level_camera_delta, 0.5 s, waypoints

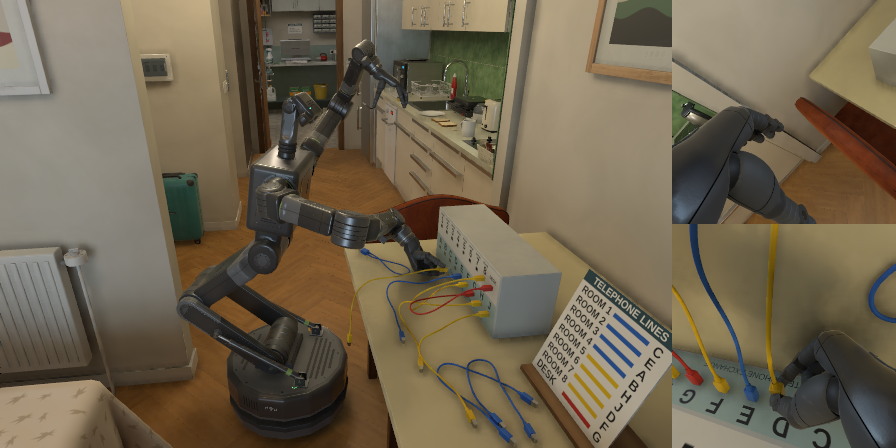R 318 709 1251, 82 3 -57, -4 100 -1, 0, tips 15 37 124, 16 57 125, 6 45 63, -10 43 56, -22 42 51. L 203 291 1810, 0 100 0, -99 0 15, 96, tips 15 12 123, 21 -106 124, 4 -106 125, -13 -107 122, -28 -104 102. Base. Camera 1557, -1 40 92, 100 2 0

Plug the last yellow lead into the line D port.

R506501508507502496501t504527488i506472486m500500500r500499500l501499500 L500500500 B500500500
